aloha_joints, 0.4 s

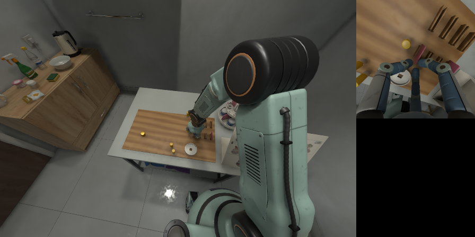R joints -24 36 122 -24 13 137, 407 166 869, 14 -1 -99, -2 -100 0, 14, tips 0 -15 146, 13 8 147, -13 8 147. Torso joints 319. Base. Camera 39 220 1559, 55 8 -83, 14 -99 0
[-0.413, 0.621, 2.123, -0.414, 0.224, 2.395, 0.10, 0.000, -0.015, 0.146, 0.013, 0.008, 0.147, -0.013, 0.008, 0.147, 0.319, 0.000, 0.000, 0.000]

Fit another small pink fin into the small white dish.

[-0.391, 0.640, 2.123, -0.439, 0.202, 2.400, 0.10, 0.000, -0.015, 0.146, 0.013, 0.008, 0.147, -0.013, 0.007, 0.147, 0.319, 0.000, 0.000, 0.000]
